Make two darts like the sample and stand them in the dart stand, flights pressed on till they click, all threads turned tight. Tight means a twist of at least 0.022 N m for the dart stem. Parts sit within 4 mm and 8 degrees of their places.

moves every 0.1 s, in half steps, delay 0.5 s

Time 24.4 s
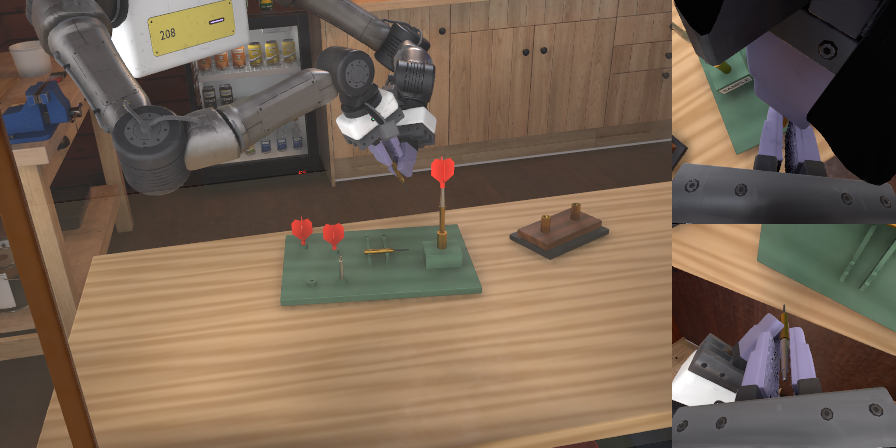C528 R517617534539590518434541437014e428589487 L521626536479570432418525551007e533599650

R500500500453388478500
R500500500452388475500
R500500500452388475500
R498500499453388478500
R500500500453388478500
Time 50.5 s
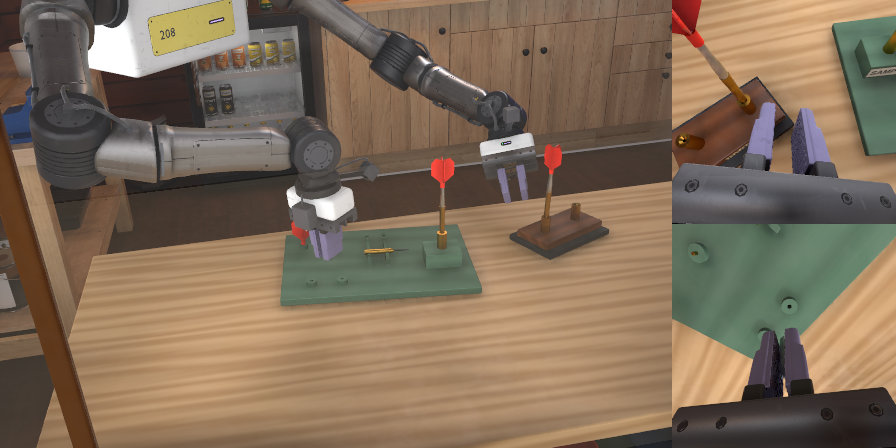C528 R488637490510599505583494445007e404578471 L566638531500556417407530520019e530602642

R479464494490424481500 L424504480540524455500
R479464494488424481500 L428502475543524459500e500486425
R479462492486424480500 L431502467545526459500e500478410
R479464492485426477500 L433502462548530463500
R479464494483426477500 L434504460549532467500
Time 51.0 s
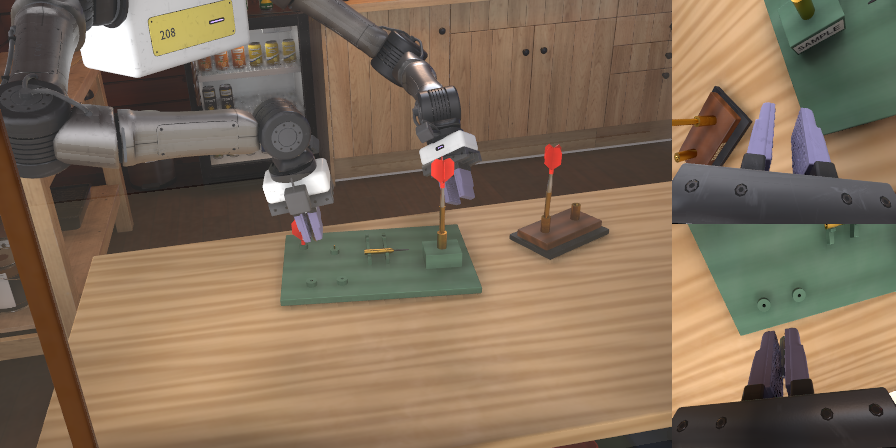C528 R482628489520597509597479511007e394572466 L543639530516575436432555547019e530603642

R479464494483428478500 L435502456550532470500
R481464495481430478500 L440502456549532473500
R482470495482440480500 L448500457544530480500
R487476495485452484500 L458500465535526486500
R492484499490466488500 L469500473525518490500
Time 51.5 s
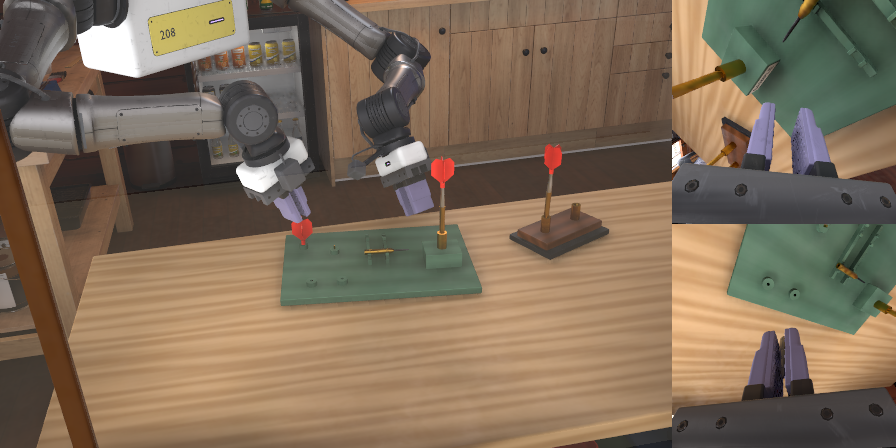C528 R477618487531594514563468571007e383566464 L525640522532587464467546582019e528598619

R494488498492476493500 L481500482517512494500
R496494500497488497500 L490502492
R498498499 L497500497
R500502500500500500500
hold
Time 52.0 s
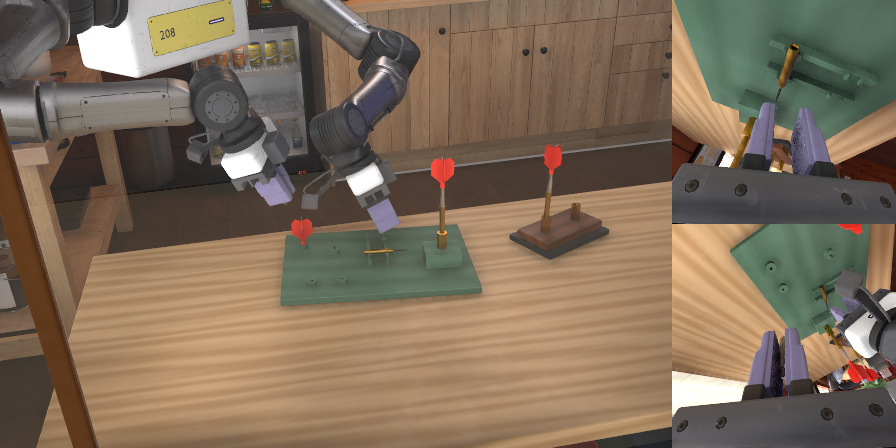C528 R473611486538591518519474595007e376563463 L513640513542590485494519598019e521592598

R500500500 L500502500
L500510500
L499520497500502500500
L498534495
L498542495499500502481
L499538497
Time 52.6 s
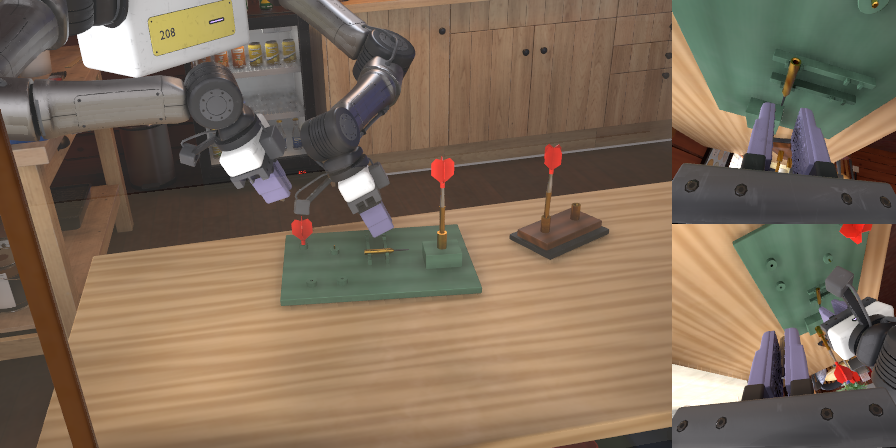C528 R472610486539590518511476596007e374563464 L511640511543590488498514599019e518591593

L501524498500500500500
L501510498
hold
hold
hold
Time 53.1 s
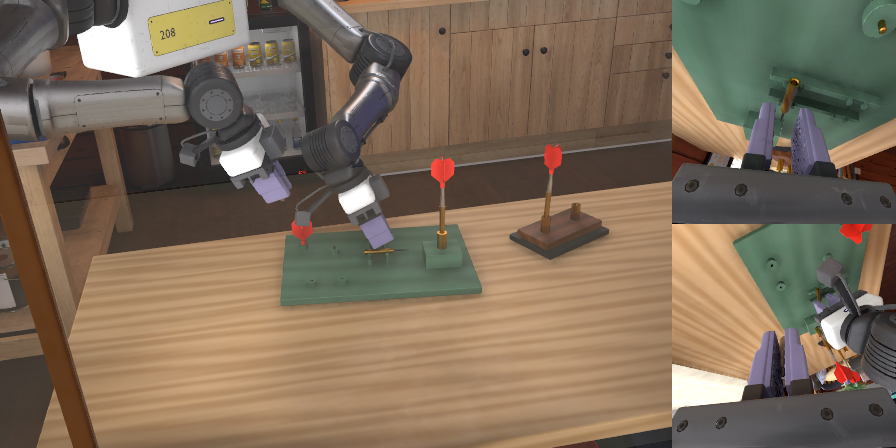C528 R472610486539590518511476596007e374563463 L511648510542590488498514599019e516594593

hold
R507500509498498499500e511492498 L499492502
R516500519498494499500e522496498 L500482504497498503500
R535498539495488496500 L508472514485490511500
R548500554493482495500 L513472526473482520500
R559500569491478496500 L516472538463474529500
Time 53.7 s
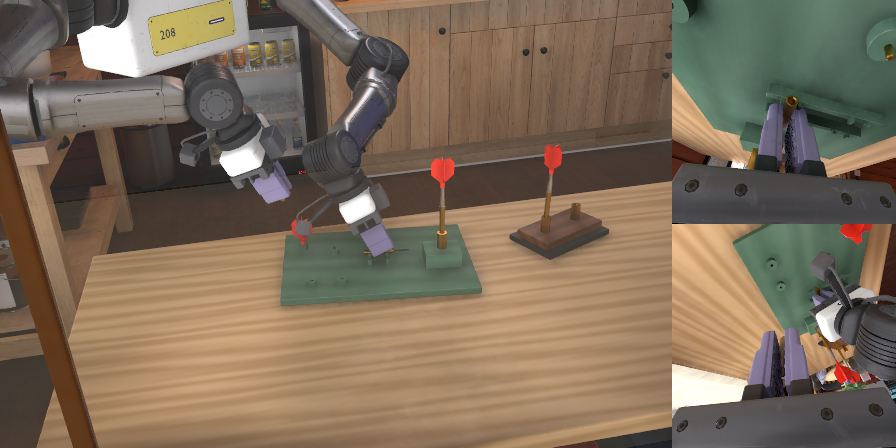C528 R472610486539590518511476596007e374563463 L511650510542590488499514599007e515594592

R566500574489476496500 L516470542458472538500e543522600
R569500577489474494500 L517466545456470543500e539524607
R569500577489474494500 L517466545458472548500e528526607
R567500577489474494500 L515468544461472552500e517528603
R568500575489476494500 L516466542465474553500e507524599
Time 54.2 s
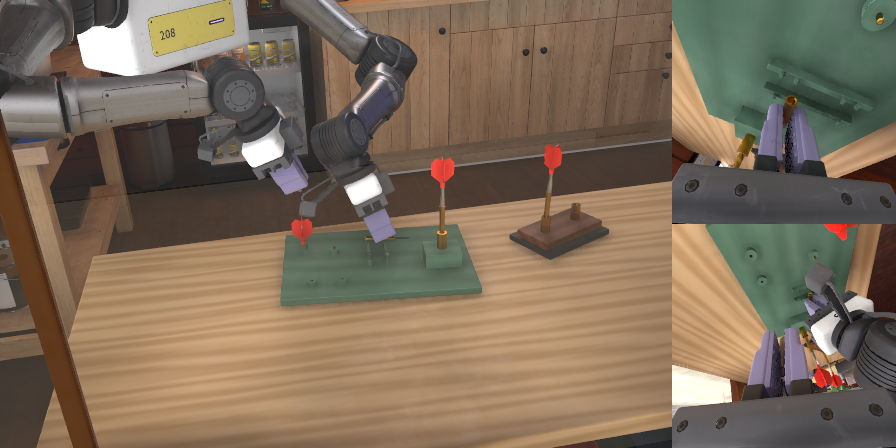C528 R481610497539590519498480598007e386564464 L513644515532592477485529594007e522596603

R566500574489476496500 L515466544469474554500e503520593
R563500571489476496500 L515468544472476556500
R553500563491480495500 L514470542479480550500
R543500550493484495500 L513474535484484543500
R528500532496488499500 L507482522491488531500
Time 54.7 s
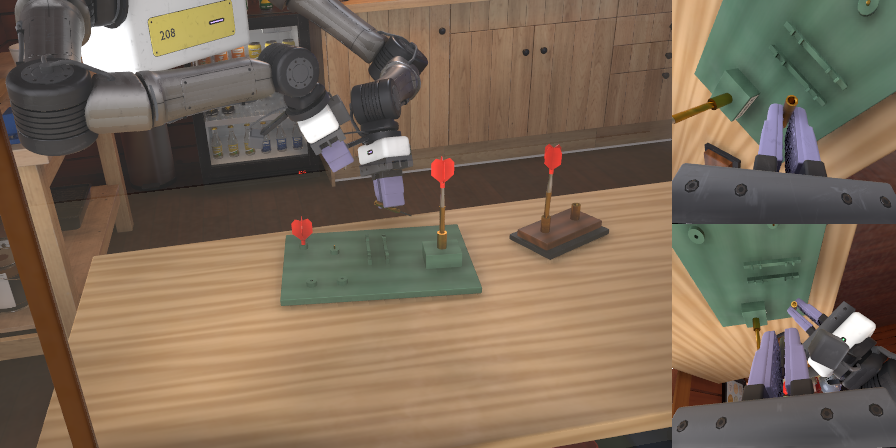C528 R497610515539590519477490597007e405566467 L517636525506587451449545573007e528602625

R518500520498492499500 L505488515495494519500
R509500510 L502494505496498509500
hold
hold
hold
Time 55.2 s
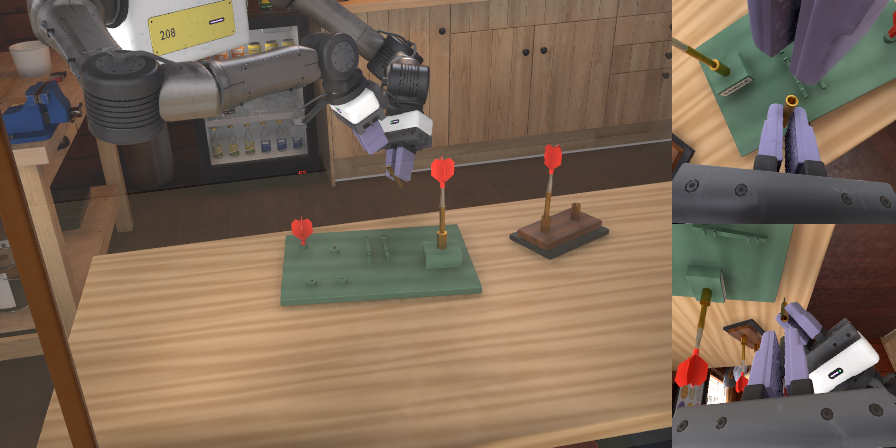C528 R512610531538590519459499591007e427567476 L520628536481572433419527552007e528606648

hold
R502504501
R504508501498500499500
R507516503
R509522504
R511526504
